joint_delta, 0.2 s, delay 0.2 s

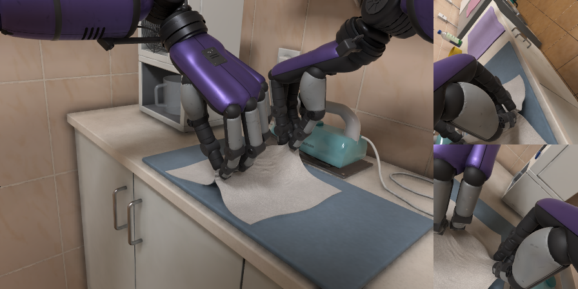R joints -58 137 54 78 128 -37 -29, 956 -375 928, 9 2 -100, 71 70 8, 0, tips 28 61 216, 36 85 219, 8 83 217, -22 88 213, -48 92 191. L joints 97 -11 -81 38 -62 79 94, 815 -233 911, 16 -12 -98, 62 78 1, 0, tips 28 -74 214, 37 -100 219, 8 -99 218, -22 -96 213, -48 -100 191. Torso joints 337. Camera 169 -255 1204, 93 5 -37, 8 -99 7

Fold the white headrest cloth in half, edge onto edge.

R531485502540476568524500t501518495i499489496m500498499r500500500l500500500 L553551471574531469499500t501489497i499512497m500503498r500500500l500501500
